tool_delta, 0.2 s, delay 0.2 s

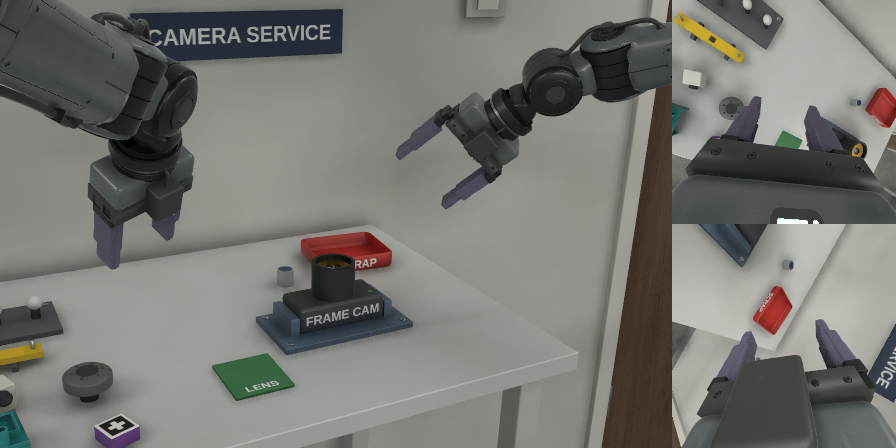R 134 301 1072, -69 67 26, -70 -72 0, 86. L -213 310 820, -22 86 45, 67 -20 71, 62. Base. Camera 1270, 1 33 94, 100 -2 0

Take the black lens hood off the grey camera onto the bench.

R544514511513497576500 L491512507504497483500
